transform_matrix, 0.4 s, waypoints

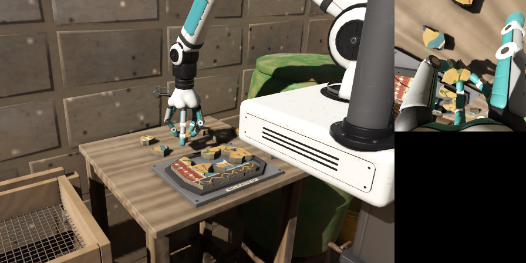R 604 49 66, 0 0 -100, -32 -95 0, 40, tips 0 -28 147, 107 -35 134, 17 23 147, -17 23 147, -105 -34 135. Base. Camera -282 618 488, 76 -53 -37, -57 -82 1
matrix: 0.949 -0.317 -0.001 0.604 -0.317 -0.949 -0.001 0.049 0.000 0.002 -1.000 0.066; gripper: 0.040; thumb: 0.000 -0.028 0.147; index: 0.107 -0.035 0.134; middle: 0.017 0.023 0.147; ring: -0.017 0.023 0.147; little: -0.105 -0.034 0.135
base: 0.000 0.000 0.000

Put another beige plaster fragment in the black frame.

matrix: 0.904 0.427 0.000 0.587 0.427 -0.904 -0.004 0.053 -0.001 0.003 -1.000 0.066; gripper: 0.025; thumb: 0.000 -0.024 0.146; index: 0.107 -0.034 0.135; middle: 0.015 0.021 0.145; ring: -0.015 0.020 0.145; little: -0.102 -0.033 0.137
